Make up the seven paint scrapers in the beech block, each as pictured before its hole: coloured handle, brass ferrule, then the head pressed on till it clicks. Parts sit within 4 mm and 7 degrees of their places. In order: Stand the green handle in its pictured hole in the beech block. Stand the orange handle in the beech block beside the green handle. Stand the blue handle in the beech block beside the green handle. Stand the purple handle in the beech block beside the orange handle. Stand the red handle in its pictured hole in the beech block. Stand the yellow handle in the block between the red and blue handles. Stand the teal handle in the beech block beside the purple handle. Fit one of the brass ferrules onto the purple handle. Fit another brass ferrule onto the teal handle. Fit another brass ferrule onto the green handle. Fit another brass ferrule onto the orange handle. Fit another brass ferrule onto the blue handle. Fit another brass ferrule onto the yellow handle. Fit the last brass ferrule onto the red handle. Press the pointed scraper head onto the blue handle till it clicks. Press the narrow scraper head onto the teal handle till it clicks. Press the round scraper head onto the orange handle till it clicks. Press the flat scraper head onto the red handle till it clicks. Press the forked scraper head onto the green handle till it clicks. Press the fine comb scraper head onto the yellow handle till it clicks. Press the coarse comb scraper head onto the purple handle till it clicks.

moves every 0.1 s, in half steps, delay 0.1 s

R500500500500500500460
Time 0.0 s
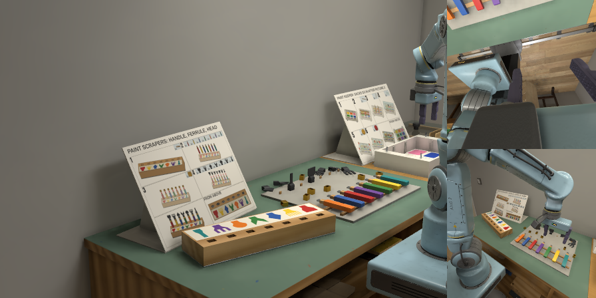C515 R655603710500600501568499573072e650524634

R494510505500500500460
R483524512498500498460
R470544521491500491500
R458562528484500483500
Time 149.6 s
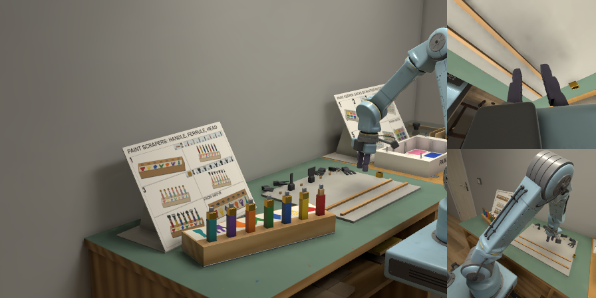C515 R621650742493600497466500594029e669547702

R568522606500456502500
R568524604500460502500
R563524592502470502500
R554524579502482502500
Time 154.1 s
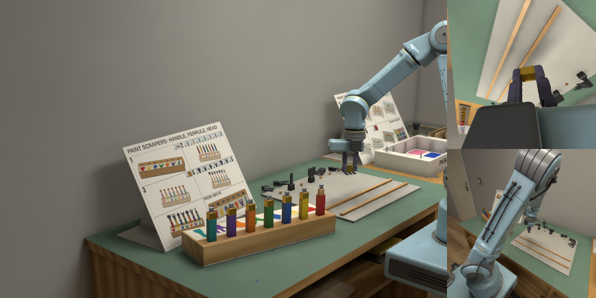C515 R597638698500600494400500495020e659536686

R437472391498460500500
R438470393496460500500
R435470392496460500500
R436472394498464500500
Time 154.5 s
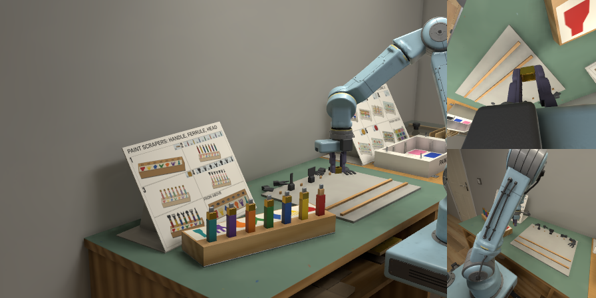C515 R583631675502600493406500465020e648536682

R442478401498472500500
R452484414498482500500
R466498443
R483516469500498500500
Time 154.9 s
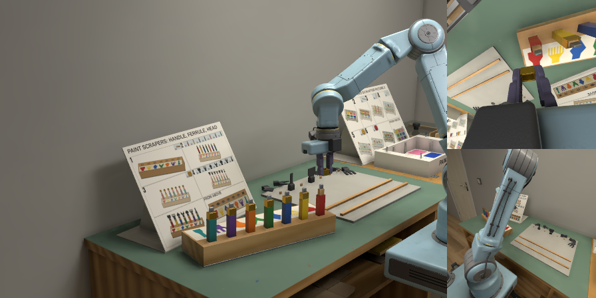C515 R571627655504600493415499448020e637537679

R493520491
R498512500
hold
hold
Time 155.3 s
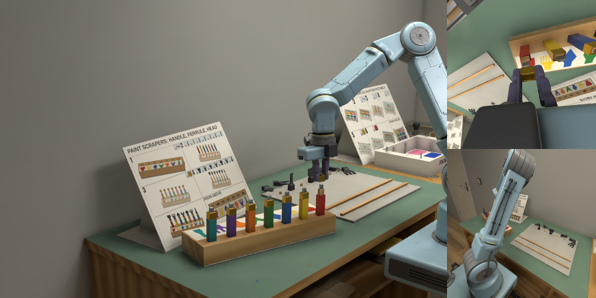C515 R570630652504600493415499448020e634538680

R500500500
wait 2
R502508500
R504514500502498502500
R504516500
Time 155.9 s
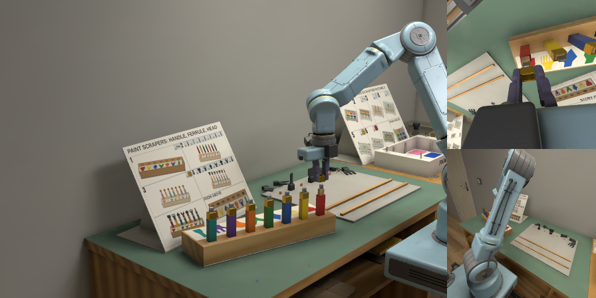C515 R570632652503600493415499448020e634539680

R502518500
R500524500
R500530500
R500528500
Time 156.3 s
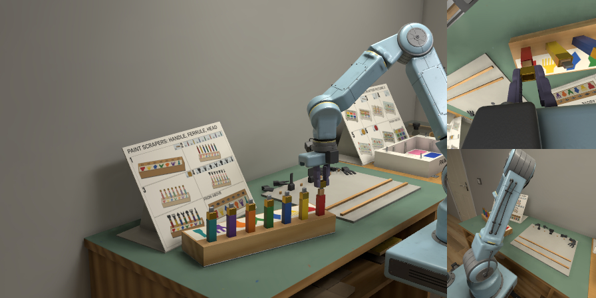C515 R570636652503600494415499447020e631540681

R500524500
R500514500
R500506500
hold
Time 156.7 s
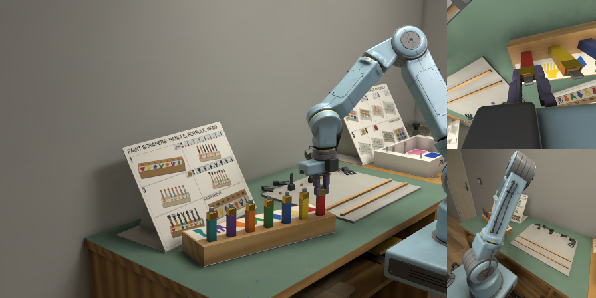C515 R571640652503600494415499447020e629541682

hold
hold
R500502500500500500510
hold
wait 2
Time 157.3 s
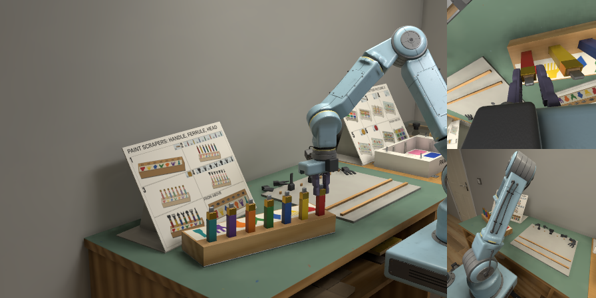C515 R571641652503600494415499447030e629542682

R500494502
R502486504
R503470506
R499450510
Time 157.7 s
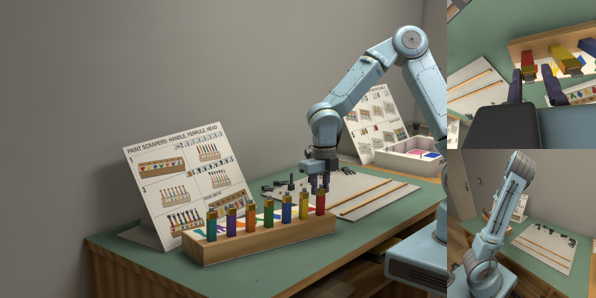C515 R571638653503600494415499447030e632540682

R489456531502500500500
R478486562506502501500e506508522
R468518589511502505500
R464534604517502506500
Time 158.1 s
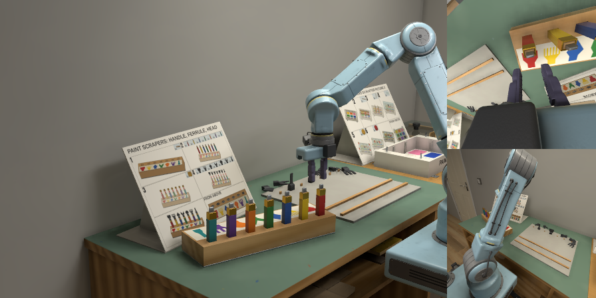C515 R568632663502600497415500448030e634541685

R462538608523504510500
R460540612525504510500
R460540612523504510500
R459540614523504512500
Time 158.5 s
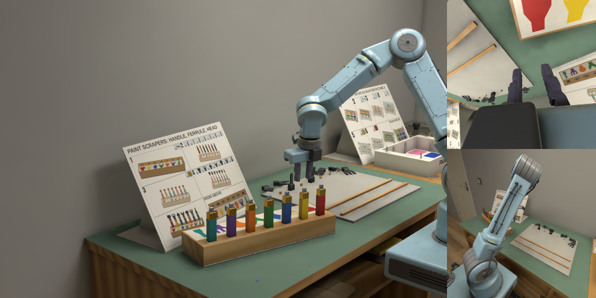C515 R560640687496599513413503451030e628546690

R461540614523504512500
R460538612523502512500e473536529
R459538614525502512500e471540529
R460538612525504514500e468542527
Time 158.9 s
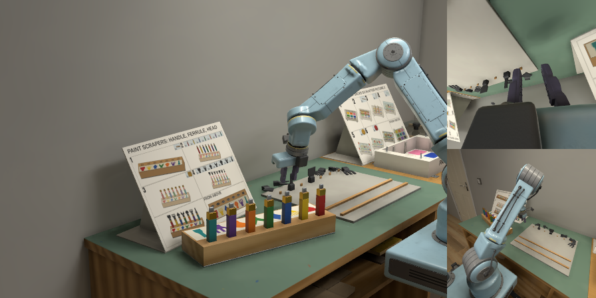C515 R551649712489595529412504454030e622554696

R460536608523504514500
R462536606521502512500
R467536594517502508500
R473534575511500505500
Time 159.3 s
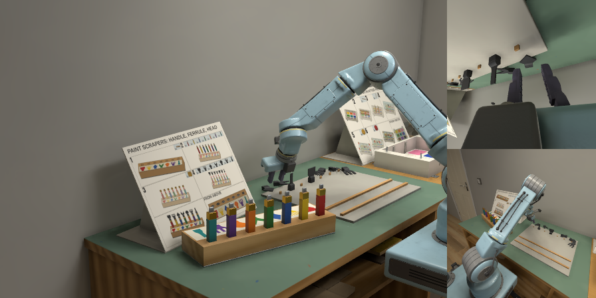C515 R543657736482588545410504457030e615565702

R481528550
R489524527502500502500
R495516511
R496508502
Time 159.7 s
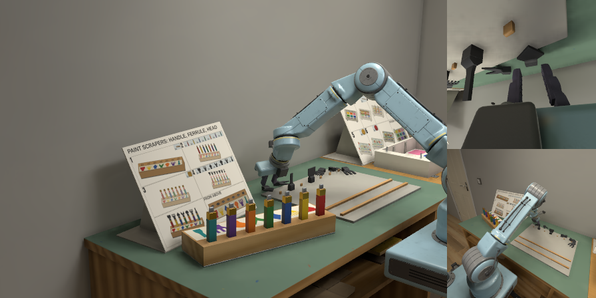C515 R540663745481586547410504457030e613571705

hold
hold
R500500500
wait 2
R497510506
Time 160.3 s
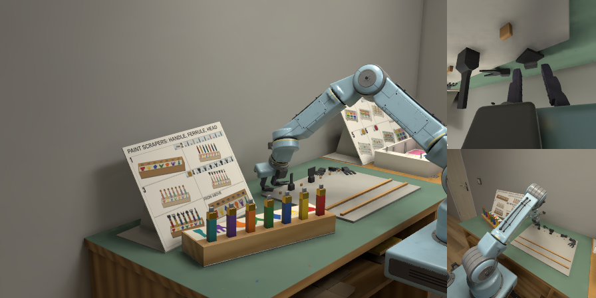C515 R540663745481586548410504457030e612571705

R491520511
R491522513498500500500
R495514509
R498508504
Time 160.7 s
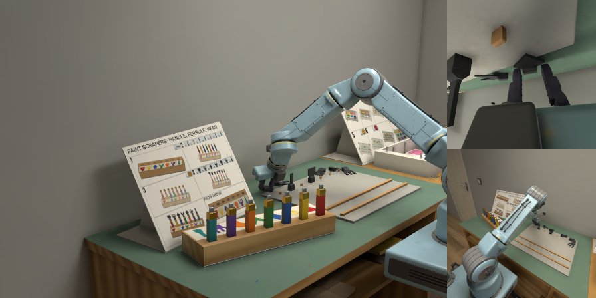C515 R538667748481586547410503457030e611575707

R498504502
hold
hold
hold
R500500500500500500470
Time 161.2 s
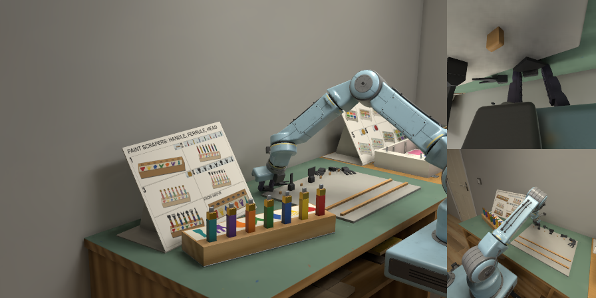C515 R538668748481586547410503457030e611575707

hold
hold
hold
hold
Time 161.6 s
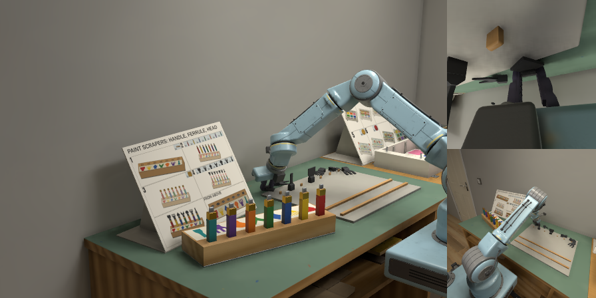C515 R538667748481586547410503457021e611575707

hold
R500498500
R500482498
R503462492500502502500e516478495
R515450470501506506500
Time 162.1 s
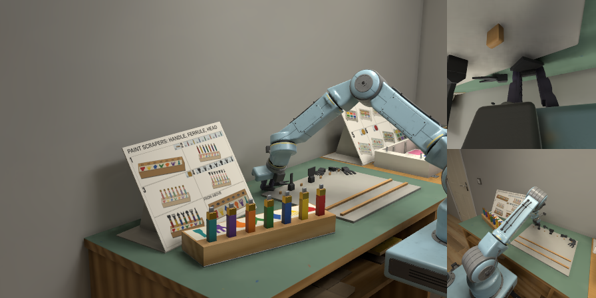C515 R538665748481586547410503457021e612573706

R525448447499514510500
R528452433496528518500
R530460433494542527500
R530464433493548531500e522446460
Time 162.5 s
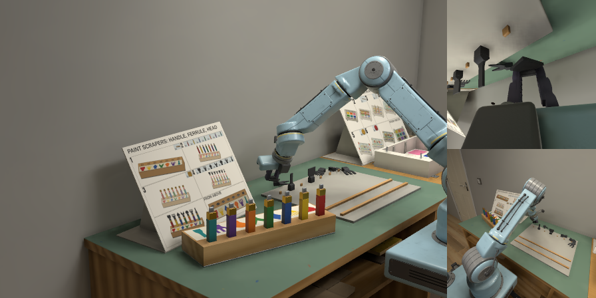C515 R543654736478585549404492472021e617559698

R530466435493548533500e522452462
R528468437491548535500e522456462
R524468433491548537500e520460460
R522470434491548535500
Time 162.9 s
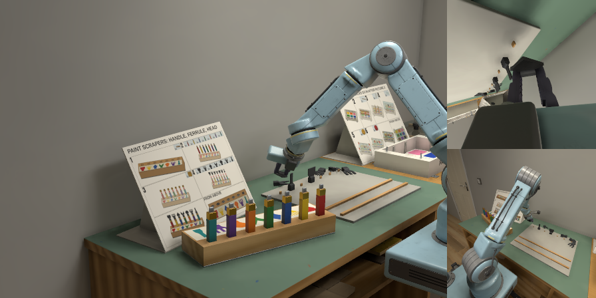C515 R549647721475581552406466508021e622549689

R520472434491548535500
R516474432489546537500
R513476430489546537500
R512476431487546537500
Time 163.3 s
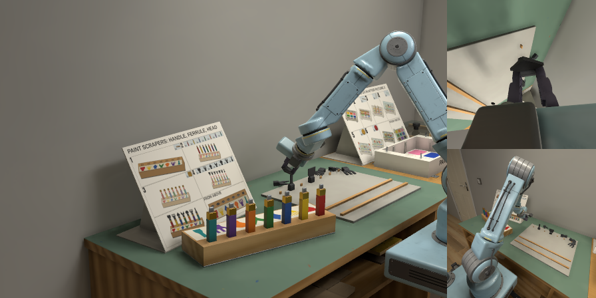C515 R553641706471577556429443541021e625542680

R509478429488544539500
R507480429488544539500e501486472
R505480427488542539500e498490474
R503480425488542539500
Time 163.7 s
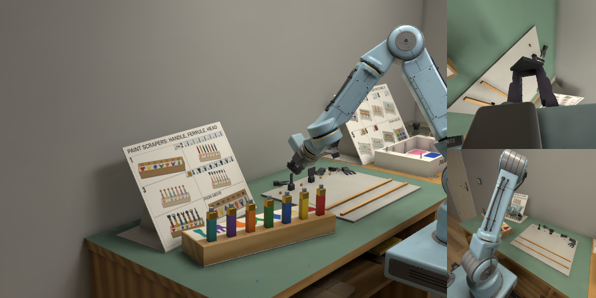C515 R555636690468573560466432565021e626539673

R503482425486542540500
R501484426486542542500
R501482428486540542500
R503480425484540542500
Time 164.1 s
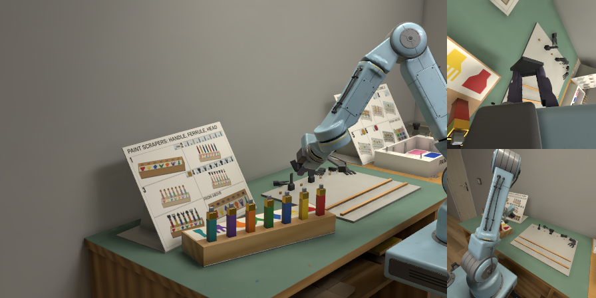C515 R556632674464569563510435576021e623537666

R503482427484538542500
R501482428484538544500
R501482426484538544500
R499482426482538544500e473508474
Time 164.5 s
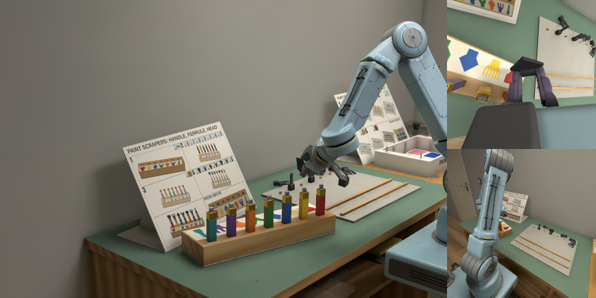C515 R556627658461564566551455573021e620537659

R493484426482536546500
R471488432482534544500
R450494434482532542500
R437504450487524531500
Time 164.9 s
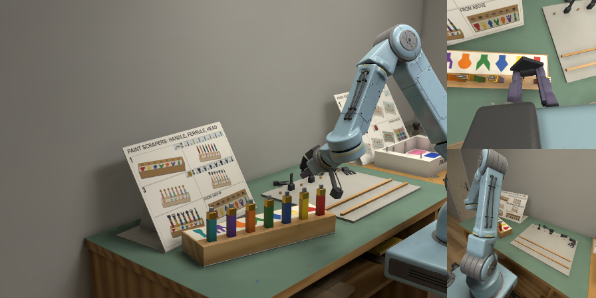C515 R552624642458559569579487560021e610541653

R438512464494514521500
R458520478497506510500
R481522490
R496516498
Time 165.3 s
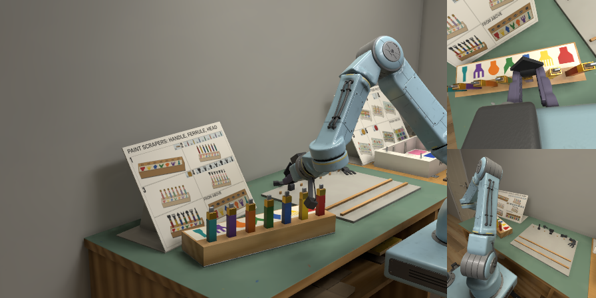C515 R541627635457557570586501552021e601547649

hold
R500502500
hold
hold
R498508502
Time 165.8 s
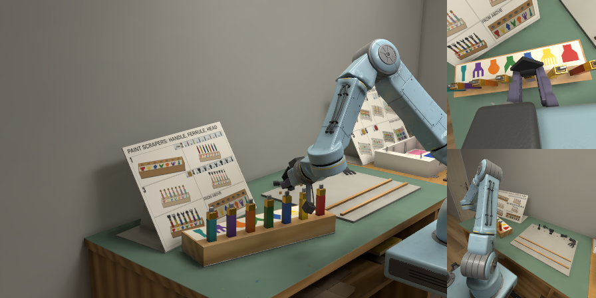C515 R541629635457557570585501552021e600548649

R498514502
R498516500
R500514498
R500512500e488510505
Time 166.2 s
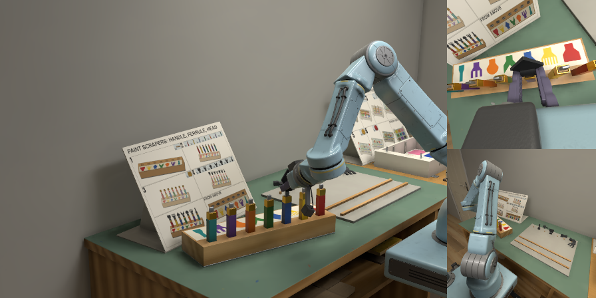C515 R540631635457557570585501552021e598550649

R500510500
R500508500
hold
hold
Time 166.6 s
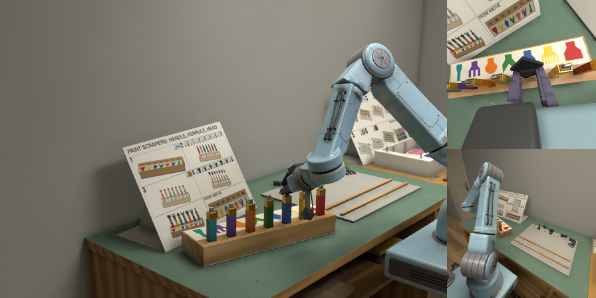C515 R540633635457557570585500552021e597551650

hold
hold
R498508500
R498512502
R500516502500500500500
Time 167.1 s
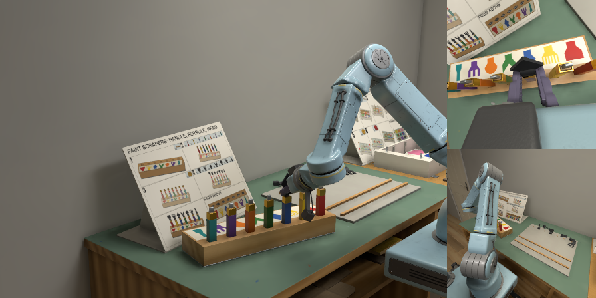C515 R540634635457557570585500552021e596551649

R500518502
R498516500
R498514500
R498516502
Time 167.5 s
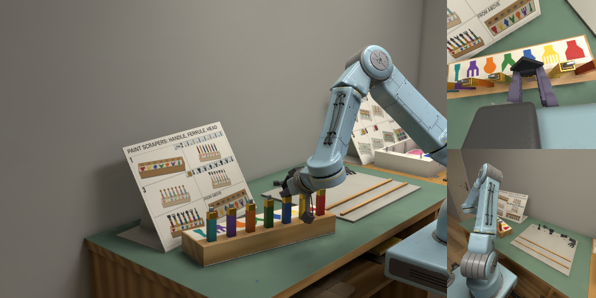C515 R540635635456556571585500552021e596552649

R498514504
R498508504
R498500502
R500496502
R500492500
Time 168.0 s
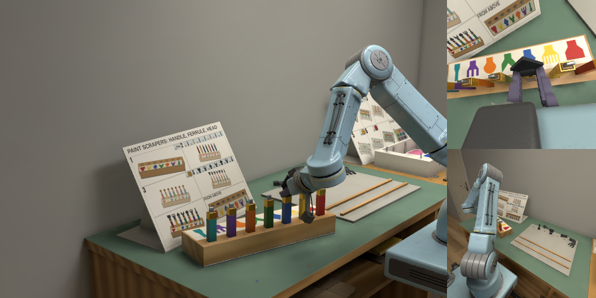C515 R540635635457557570585500552021e596552649

hold
R500496500
hold
hold
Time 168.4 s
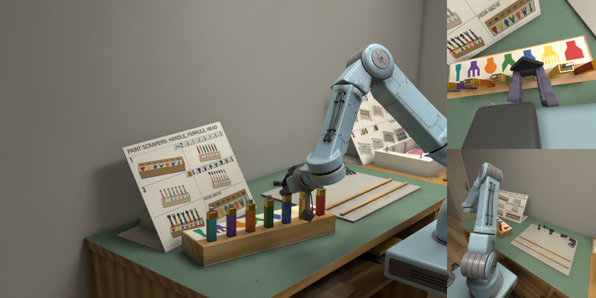C515 R540634635457557570585500552021e597551649

hold
R500502500
R500504500
R500506500
hold
R500502500
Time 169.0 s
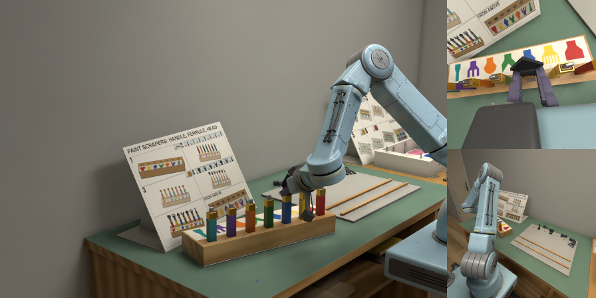C515 R540634635457557570585500552021e596551649

hold
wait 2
R500500500500500500510
R500500500500500500509
hold
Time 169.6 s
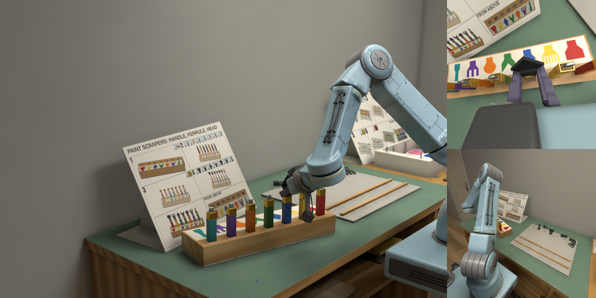C515 R540635635457557570585501552030e596551649

hold
R499498494
R503492486
R510482475
